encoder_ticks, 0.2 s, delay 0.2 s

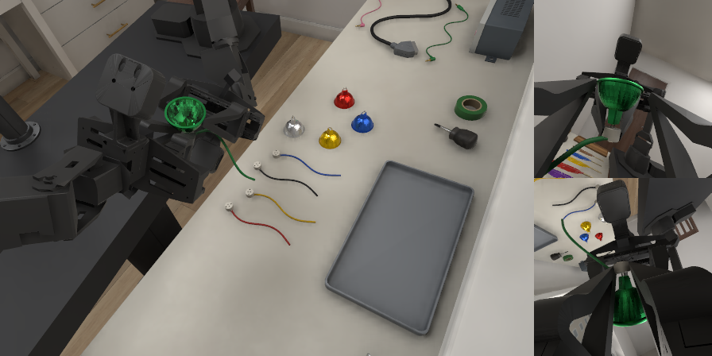R joints 43 11 100 -110 -48 101, 330 -23 1037, -9 87 -48, -98 2 22, 16. L joints 53 34 107 -22 -91 -145, 334 -13 1064, 13 -79 60, -97 2 24, 62. Camera 602 -264 1366, -34 51 -79, 90 41 -12
2537,2171,3191,798,1500,3193,16,2647,2436,3265,1800,1007,396,62

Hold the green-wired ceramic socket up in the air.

2540,2171,3191,798,1500,3190,6,2647,2436,3264,1801,1005,396,62
